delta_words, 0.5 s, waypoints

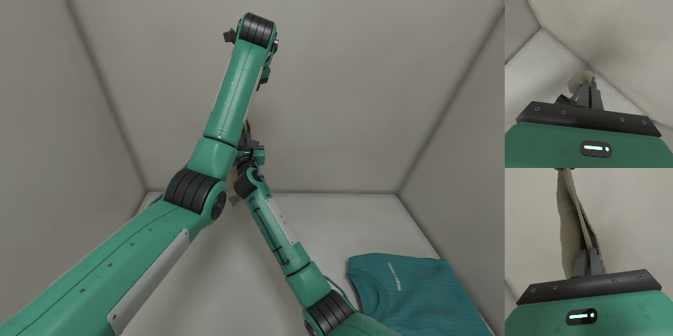R -25 380 662, -8 -16 98, 100 1 8, 7. L -32 241 654, -19 85 49, 88 -7 48, 3. Base. Head 0 38. Camera 1664, 0 62 79, 100 0 0

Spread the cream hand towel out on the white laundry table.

R down 24 away 4 tipaway 0 open 1 L right 0 tipaway 0 close 3 B500500500 E500500
